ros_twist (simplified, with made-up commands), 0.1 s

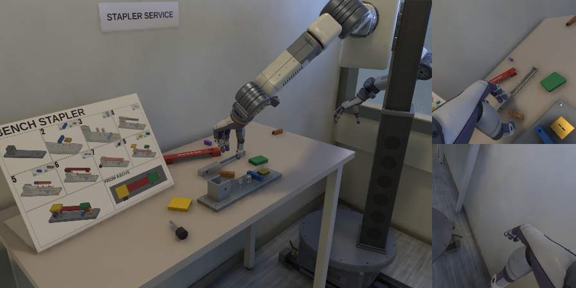R 100 -380 710, 0 0 -100, 97 26 0, 96, tips 15 -12 123, 21 106 124, 4 106 125, -13 107 122, -28 104 102. L 354 645 889, 1 0 -100, -86 50 -1, 51, tips 15 -14 124, 24 -80 125, 6 -79 125, -10 -40 64, -21 -39 59. Base. Camera -40 1607 1339, 39 -84 -38, -91 -42 0

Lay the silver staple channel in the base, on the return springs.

right_twist: {linear: {x: 0.000, y: 0.000, z: 0.000}, angular: {x: 0.00, y: 0.00, z: 0.00}}
right_gripper: {position: 0.096}
right_thumb: {thumb_x: 0.000, thumb_y: 0.000, thumb_z: 0.000}
right_index: {index_x: 0.000, index_y: 0.000, index_z: 0.000}
right_middle: {middle_x: 0.000, middle_y: 0.000, middle_z: 0.000}
right_ring: {ring_x: 0.000, ring_y: 0.000, ring_z: 0.000}
right_little: {little_x: 0.000, little_y: 0.000, little_z: 0.000}
left_twist: {linear: {x: 0.174, y: -0.088, z: -0.022}, angular: {x: -0.06, y: -0.02, z: 0.60}}
left_gripper: {position: 0.051}
left_thumb: {thumb_x: 0.000, thumb_y: 0.000, thumb_z: 0.000}
left_index: {index_x: 0.000, index_y: 0.000, index_z: 0.000}
left_middle: {middle_x: 0.000, middle_y: 0.000, middle_z: 0.000}
left_ring: {ring_x: 0.000, ring_y: 0.000, ring_z: 0.014}
left_little: {little_x: 0.000, little_y: 0.000, little_z: 0.000}
cmd_vel: {linear: {x: 0.000, y: 0.000}, angular: {z: 0.00}}
